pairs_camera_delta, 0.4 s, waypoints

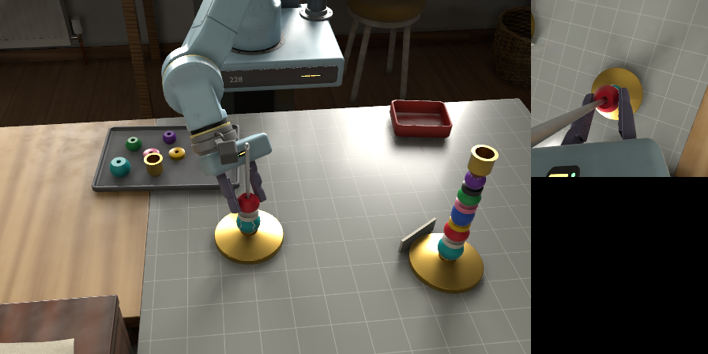R -43 40 808, 33 93 15, -84 36 -40, 34. Camera 656, 0 -74 -67

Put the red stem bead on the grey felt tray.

position x=-5 y=-106 z=-85 rotation rx=+0.0 ry=-0.4 rz=-0.3 grip=-34
